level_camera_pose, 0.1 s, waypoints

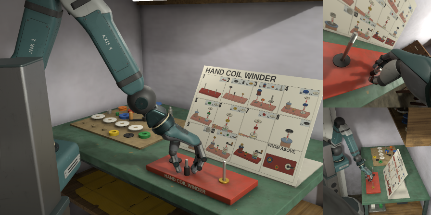R 53 452 913, 0 100 0, 100 0 5, 26, tips 15 26 125, 24 67 125, 6 67 125. Base. Camera 495, -1 29 96, 100 4 0
R513613478500600500600500505026t500500500i500500500m500500500 B500500500

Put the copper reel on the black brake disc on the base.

R513606478500600500600500505025t500501500m500499500
